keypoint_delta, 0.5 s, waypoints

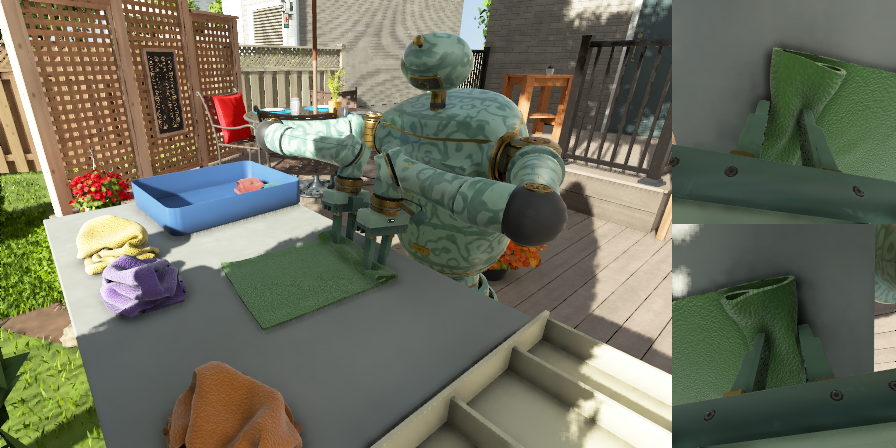R 21 411 879, -8 99 -14, 81 15 57, 30. L 88 411 754, -14 99 -6, -82 -15 -55, 30. Base. Camera 1232, 0 39 92, 100 -1 0

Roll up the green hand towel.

R489500495522504513490496491 L490500494521504515487496493 B500500500
